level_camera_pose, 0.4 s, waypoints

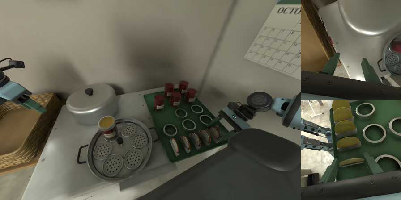R 307 448 262, -62 77 -18, -28 0 96, 65. L -439 289 271, 4 99 17, 95 1 -31, 58. Base. Camera 494, 0 68 74, 100 0 0
R577612315438577482472500596065 L390572318504599517595501469058 B500500500

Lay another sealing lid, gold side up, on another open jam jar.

R576599316443580481468500595062
